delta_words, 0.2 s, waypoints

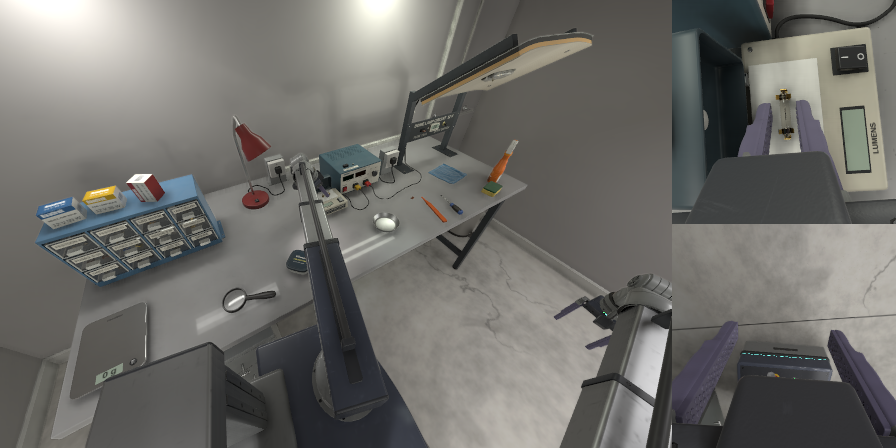R 717 702 248, 0 100 0, 36 0 -93, 80. L -51 671 881, 40 87 30, 51 6 -86, 21. Camera 1587, 0 71 71, 100 0 0

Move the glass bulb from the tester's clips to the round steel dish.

R right 0 tipaway 0 L right 1 down 3 tipnear 4 tipright 1
